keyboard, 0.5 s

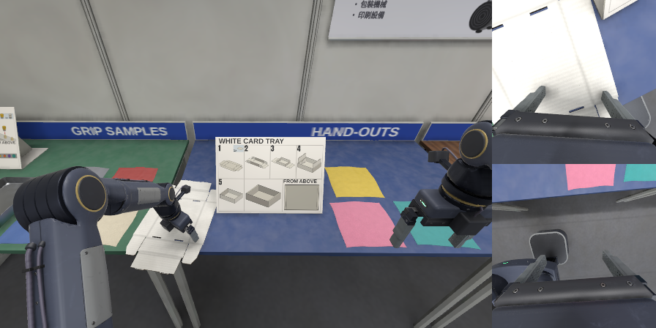R 359 397 272, 0 100 0, 100 0 0, 110. L -227 694 517, 11 98 17, 83 0 -56, 110. Base. Camera 1510, 0 60 80, 100 0 0

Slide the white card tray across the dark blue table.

R> w1 L> f1 w1 B -20 0 0.0
